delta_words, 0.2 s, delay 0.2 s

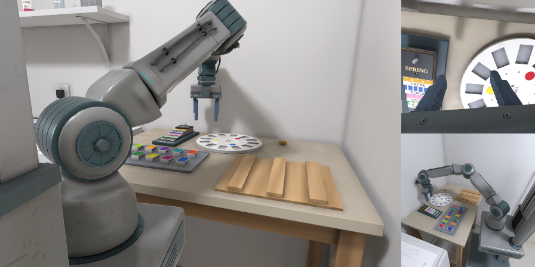R 22 175 991, 0 100 0, 99 0 -15, 63. Base. Camera 255, 0 23 97, 100 -1 0

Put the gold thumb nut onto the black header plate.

R right 100 down 1 near 32 ccw 18 close 8 B500500500
